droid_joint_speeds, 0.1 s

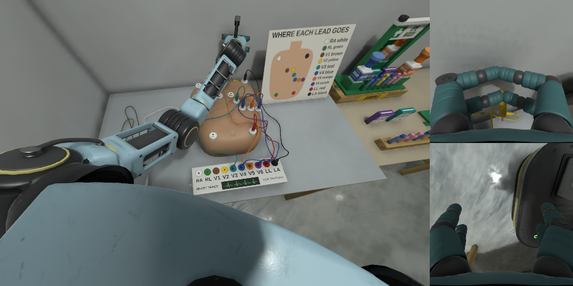R joints -43 7 0 59 -163 19 75, -51 -291 428, -5 0 -100, -5 100 0, 112, tips 19 -66 131, 19 66 131, -19 66 131, -19 -66 131. L joints 49 -8 -9 57 -34 -41 126, 792 167 998, 94 18 -30, 19 -98 0, 0, tips 19 2 108, 19 -7 111, -19 -4 106, -19 9 105. Torso joints 677. Base. Head 20 62. Camera 112 21 1358, 44 16 -88, 33 -94 0

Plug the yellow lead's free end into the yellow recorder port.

[0.00, 0.00, 0.00, 0.00, 0.00, 0.00, 0.00, 0.00, 0.000, 0.000, 0.000, 0.000, 0.000, 0.000, 0.000, 0.000, 0.000, 0.000, 0.000, 0.000, -0.13, 0.07, 0.01, 0.00, 0.17, 0.18, -0.13, 1.00, 0.000, 0.000, 0.000, 0.000, 0.000, 0.000, 0.000, 0.000, 0.000, 0.000, 0.000, 0.000, 0.000, 0.000, 0.000, 0.00, 0.00, 0.00]
